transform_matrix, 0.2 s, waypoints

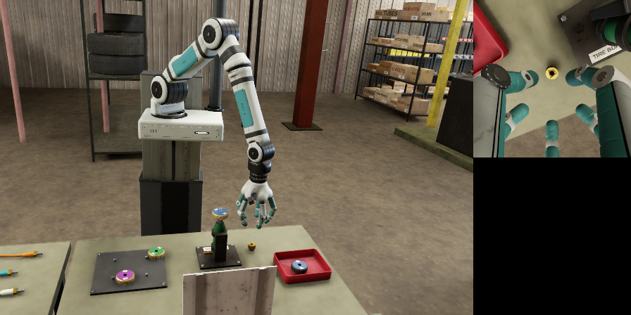R 428 324 127, 0 -1 -100, -96 -28 0, 64, tips 0 -40 147, 38 -12 147, 24 33 146, -23 32 146, -37 -12 147. Base. Camera 1567 128 786, -93 10 -35, 8 99 6
matrix: 0.277 -0.961 0.003 0.428 -0.961 -0.277 -0.007 0.324 0.008 -0.001 -1.000 0.127; gripper: 0.064; thumb: 0.000 -0.040 0.147; index: 0.038 -0.012 0.147; middle: 0.024 0.033 0.146; ring: -0.023 0.032 0.146; little: -0.037 -0.012 0.147
base: 0.000 0.000 0.000

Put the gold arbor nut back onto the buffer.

matrix: 0.274 -0.962 0.006 0.427 -0.962 -0.274 -0.004 0.324 0.006 -0.005 -1.000 0.090; index: 0.039 -0.012 0.147; ring: -0.024 0.032 0.146; little: -0.038 -0.013 0.147
